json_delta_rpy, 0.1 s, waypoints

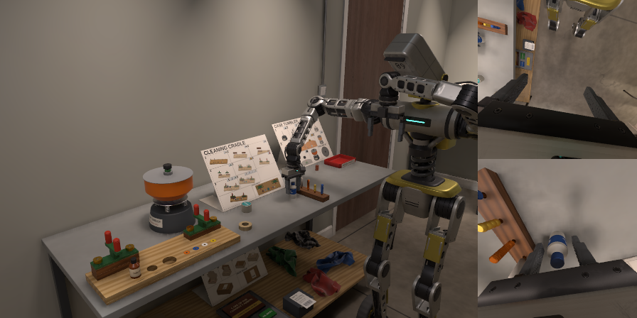R 290 -477 42, 0 0 -100, 99 -11 0, 55. L 276 -37 391, 0 0 -100, 0 100 0, 110. Base. Camera 1617 653 773, -62 -72 -31, -75 66 -3

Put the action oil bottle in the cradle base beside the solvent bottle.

{"right": {"position": {"x": 0.0, "y": -0.3, "z": 0.5}, "rotation": {"roll": -0.3, "pitch": 0.0, "yaw": -0.1}, "grip": 0.14}, "left": {"position": {"x": -0.2, "y": -0.1, "z": -0.8}}, "base": {"forward": -0.3, "left": 0.0, "turn_left": 0.0}}
